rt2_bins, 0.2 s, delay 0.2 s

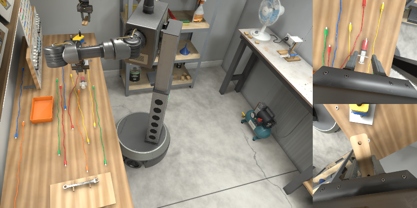R 625 -345 1060, 0 0 -100, 98 19 0, 39. L 438 166 963, 16 -30 -94, -89 -46 0, 40. Base. Camera -222 1304 2050, 7 -68 -73, -97 -22 12

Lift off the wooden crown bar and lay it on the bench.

0 128 122 91 127 129 146 186 128 128 128 128 128 128 162 128 128 128
